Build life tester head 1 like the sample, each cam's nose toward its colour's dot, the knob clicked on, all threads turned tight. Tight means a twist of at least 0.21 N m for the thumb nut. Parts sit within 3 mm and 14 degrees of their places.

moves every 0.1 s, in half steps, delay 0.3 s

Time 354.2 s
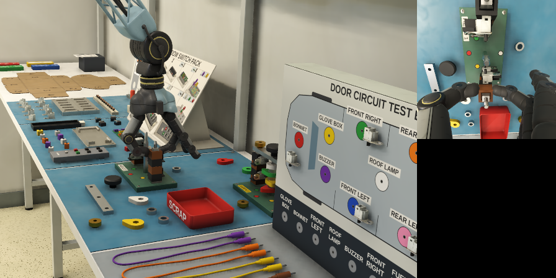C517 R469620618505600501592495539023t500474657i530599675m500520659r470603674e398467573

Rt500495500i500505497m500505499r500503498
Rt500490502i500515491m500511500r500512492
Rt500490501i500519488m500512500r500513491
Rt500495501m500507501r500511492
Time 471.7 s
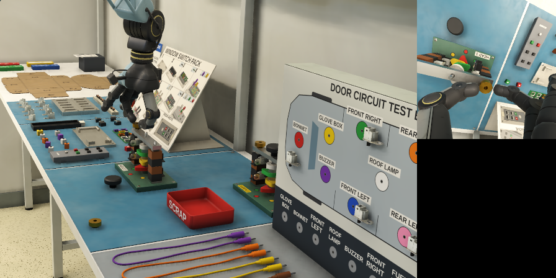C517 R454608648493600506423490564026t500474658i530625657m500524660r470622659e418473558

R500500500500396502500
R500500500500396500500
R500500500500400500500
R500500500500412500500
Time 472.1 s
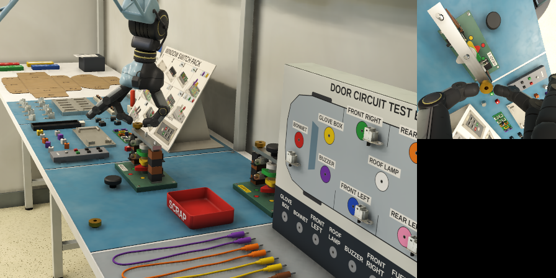C517 R454608647490599500401490495026t500474658i530625657m500524660r470622659e427479555

R500500500500430500500
R500500500500460500500
hold
hold
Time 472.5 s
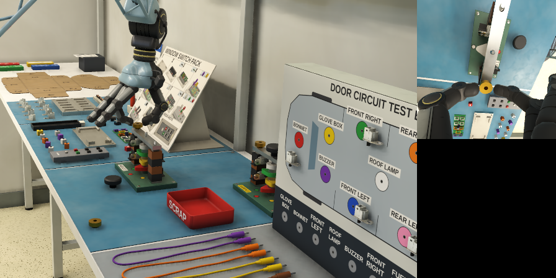C517 R454608647492600494424490436026t500474658i530625657m500524660r470622659e434485553

Rr500503498
R500500500500502500500t500504500m500496500
Rt500505500m500495500
R500500500500502500500
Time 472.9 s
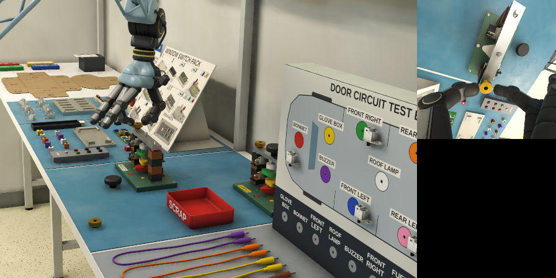C517 R454608647493600493428490432026t500474658i530625657m500524660r470623659e434485553

R498500498500504500500t500499500m500495500
R498500498500504500500t500501498i500499501m500496498r500499501
R500500498500506500500t500502498i500496504m500495498r500496504
R500502500500512500500t500505498i500494505r500494505
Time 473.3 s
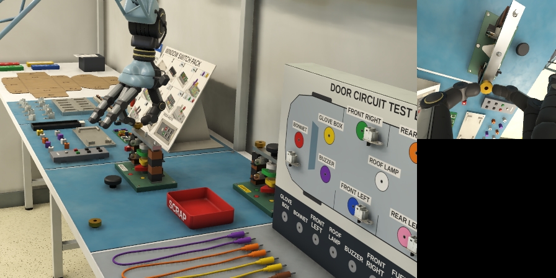C517 R454608647493600493426490433021t500476659i530625657m500520660r470625657e434485553

R500500500500524500500r500494505
R500500500500548500500i500498502r500497502
R500502500500570500500i500497502r500497502
R498502500500588500500m500495498
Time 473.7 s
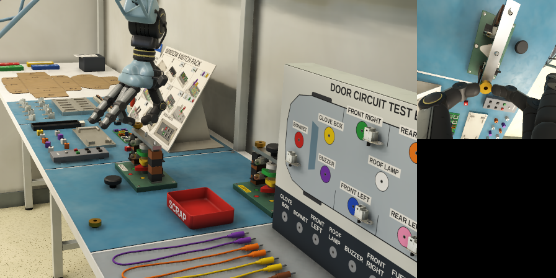C517 R454608647492599494420490440020t500476658i530619662m500520660r470619662e433484553

R498502500500598500500i500498501r500498502
R500502502500604500500t500503499i500499501
R500502502500604500500
R500502502500602498500
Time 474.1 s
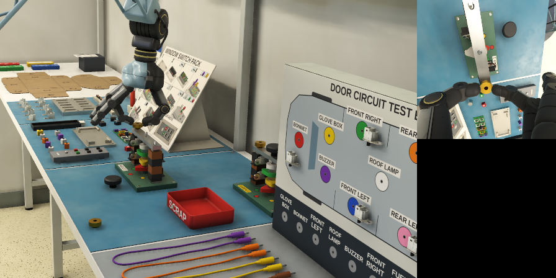C517 R454608647490599500401490496020t500476658i530616664m500520660r470617663e427479555

R500502502500600500500
R502502502500598500500
R502502502500596500500
R502502502498592498500
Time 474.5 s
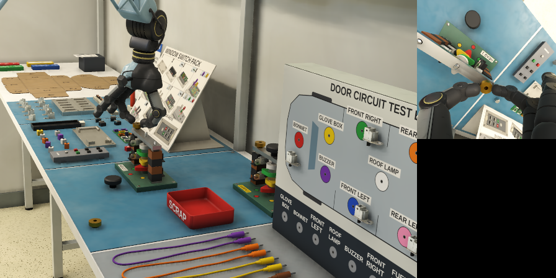C517 R454608648492599507424490564020t500476658i530616664m500520660r470616664e417473558

R502502502498590498500
R502502500500588500500
R502502500500588500500
R502502500500586500500
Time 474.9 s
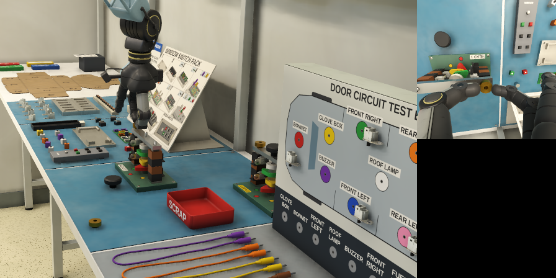C517 R454608648498600510482490598020t500476658i530616664m500520660r470616664e408469563

R500502500500584498500
R500502500500584498500t500504498i500499501m500495497
R500502500498584500500i500498501m500494497r500499500
R500502502498584500500r500499501
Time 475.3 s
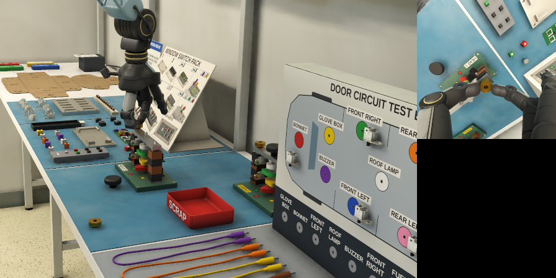C517 R455608648504599509543490590019t500476658i530616664m500519660r470616664e400466568

R500500502500584498500t500505498i500499500r500498501e475502529
R500500502500584498500i500497502m500493497r500496502
R500500502500584500500t500506498r500499501
R500502502500586500500i500496503m500492497r500496502
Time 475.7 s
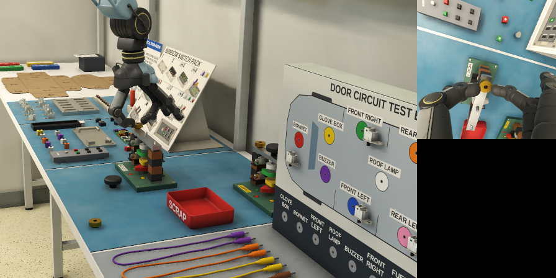C517 R455608648509600505587490548019t500476658i530614666m500518659r470615665e393466575

R502502502498588498500
R502502502498590498500t500507497i500497502m500491495r500498501
R502502502498592500500t500508497i500496502m500490495r500497502
R502502502500594500500i500496502m500489494r500496502
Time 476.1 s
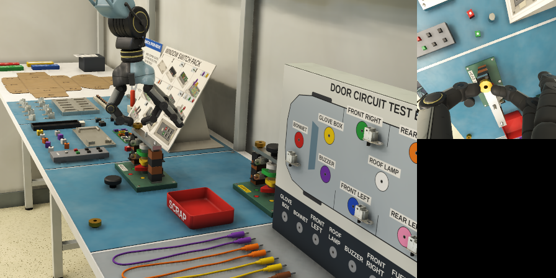C517 R454608647510600499599490488018t500476658i530610668m500518660r470610668e388467581

R504502502500596498500
R504502502500598498500t500509496i500497502m500488494r500495503
R504502502498600500500t500510496i500497502m500487493r500497502
R504502500498602500500t500510495i500496502m500486492r500496502
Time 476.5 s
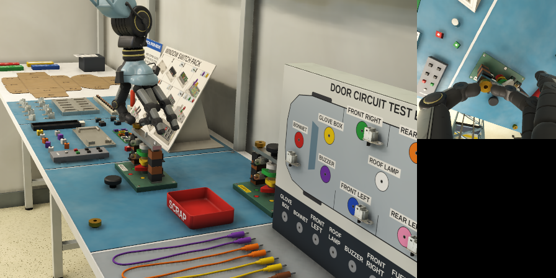C517 R454608647507600493569490428018t500477658i530606670m500518660r470606670e384469588

R504502500498604500500
R504502500500604500500t500511495i500496502m500484491r500496502
R504502500500598500500
R504502498498584500500t500511494i500496502m500483490r500496502
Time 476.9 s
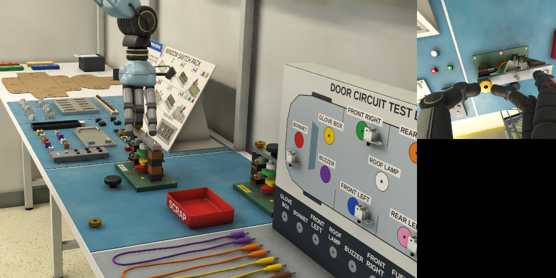C517 R454608647500599490503490401018t500477658i530602672m500518660r470602672e381472595

R504502498498560500500
R504502496500530500500t500512494i500496502m500482489r500496502
R504502496500508500500
hold
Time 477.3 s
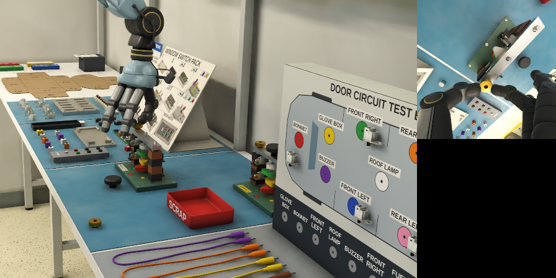C517 R454608648494599492446490417018t500477658i530599674m500519660r470598674e379474599

hold
R504502496500496500500t500507497m500489495
R504502496500492500500t500501500i500501500m500499500
R504502496500480500500t500499500m500501500r500501500
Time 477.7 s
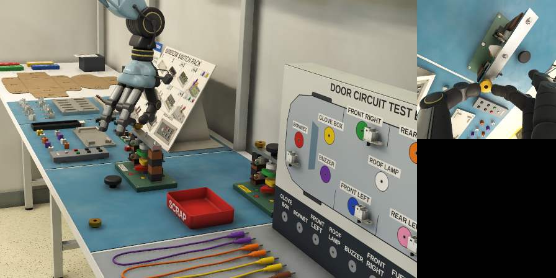C517 R454608648494600492442490419018t500477658i530596675m500519660r470596675e379474600

R504502496500464500500
R502502496500434502500t500498500m500501500
R500502498500410502500t500498500m500502500
R500502498500398500500t500496500m500504500
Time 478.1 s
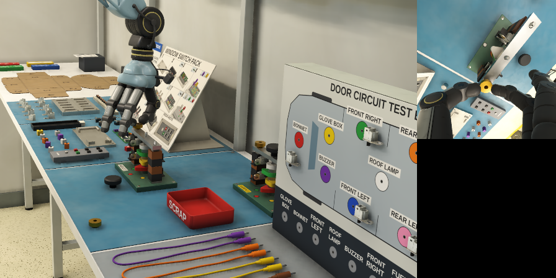C517 R454608647496600491454490412019t500477658i530597675m500519660r470597675e379474599

R498502500500394500500m500503500
R500500500500394500500t500497500
R502500500500398500500t500499500i500505497m500501500r500505497
R500500500500400500500t500501500i500515491r500516491
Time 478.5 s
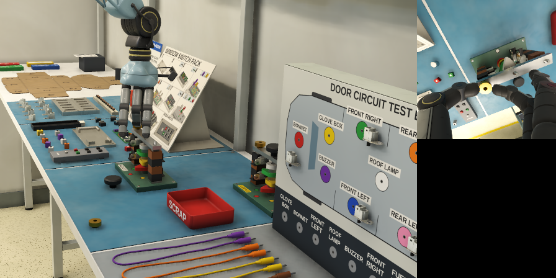C517 R454609647502600490521490403026t500473658i530597675m500522660r470597675e382471594

R500500500500402500500t500502500i500517490r500517490
R500498500500404500500i500516490r500516490
R500500498500406502500i500513491r500512491
R500498500502410502500i500509493r500509493
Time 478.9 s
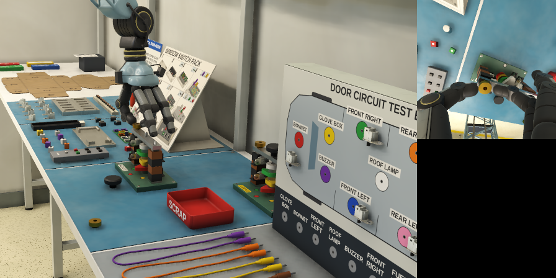C517 R455609648508599494581490442027t500473658i530609669m500523660r470609669e385469587

R500500500502412500500
R500500500502414500500t500501500e528494461
R500500500500414500500i500503497
R502500498500414502500i500504496r500501499
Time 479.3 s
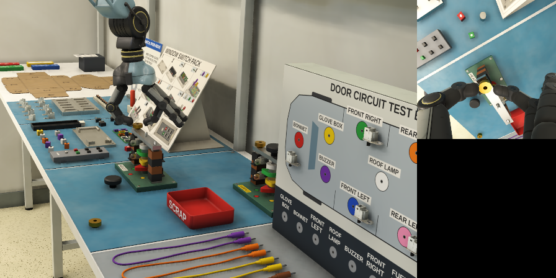C517 R455609648510599500599490505026t500474658i530621660m500523660r470621660e389466580

R500500500500416502500i500505496
R500500500500416502500r500501499
R500500500500416502500
R500500500502414502500i500500499
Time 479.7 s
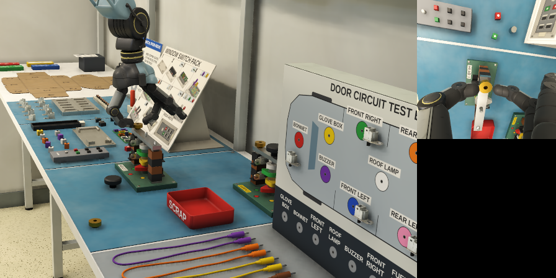C517 R455609648508599506578490562026t500474658i530620661m500523660r470622659e395466573

R500500500502414502500i500499500r500501499
R500500498500414500500i500500499
R500502500500414500500i500501499r500501499
R500502500500414502500
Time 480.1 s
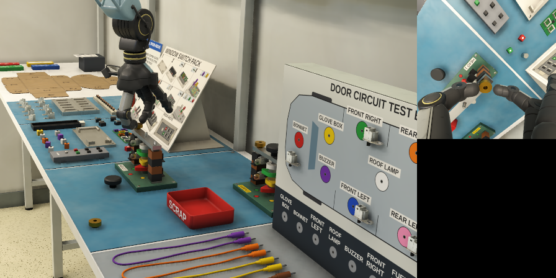C517 R454609648503599510527490596026t500474658i530623658m500523660r470623658e402467567

R500500500500410502500r500501499
R500500500500406502500i500501500
R500500500502404502500
R500500498502404502500
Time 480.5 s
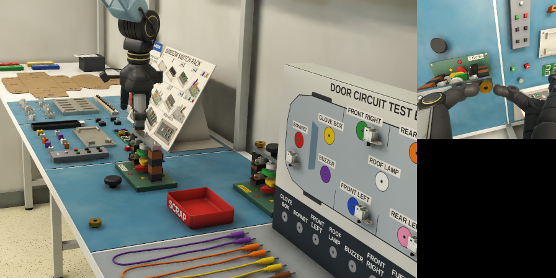C517 R454609648497600509464490593026t500474658i530624657m500523660r470624657e411470562

R500500498500402500500
R500500500500400500500e551532482
R500500500500398500500
R502500498500398500500
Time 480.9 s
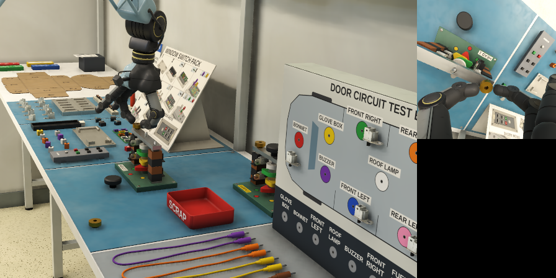C517 R454609648491599505412490547026t500474658i530625657m500523660r470624657e420475557

R498500500500396500500
R500500502500400502500
R500502500500414502500
R500502498500434500500
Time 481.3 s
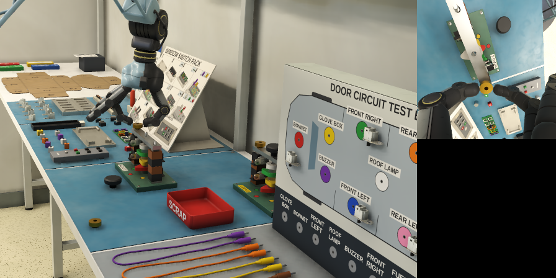C517 R454609647491600498404490474026t500474658i530625657m500523660r470624657e430481554

R498500500500464498500
hold
R500500500498500500500
hold
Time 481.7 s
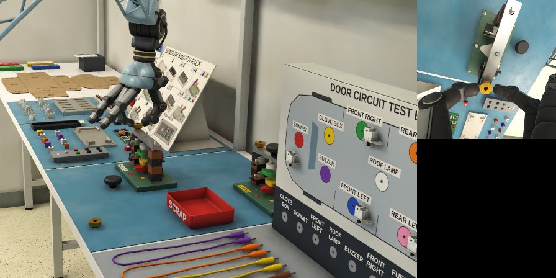C517 R454609647493600494427490432026t500474658i530625657m500523660r470624657e435485552

hold
Rt500502500m500497500
R498498500500502500500t500505500m500495500
R500500500m500495500
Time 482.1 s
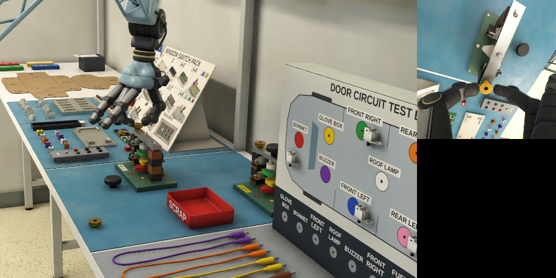C517 R454609647492599493427490432026t500474658i530625657m500523660r470624657e435486553

R500500500500502500500t500499500m500495500
R500500498500504500500t500501498m500496498
R500500498500506500500t500502498i500498502m500495497r500497503
R500500500502514500500t500504498i500496503m500495497r500496504
R500500500502524500500i500496504r500495504
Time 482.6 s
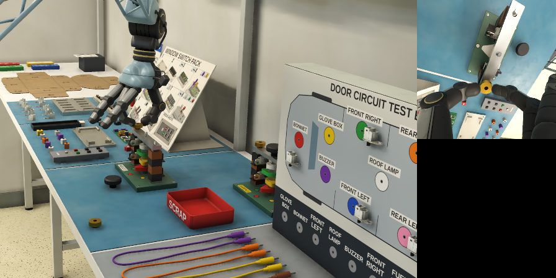C517 R454609647492599493426490433021t500476658i530625657m500520661r470624657e434485553

R500500500500546500500r500494505
R500502502500570500500i500496503r500495504
R500500502500588500500
R500500500500598500500
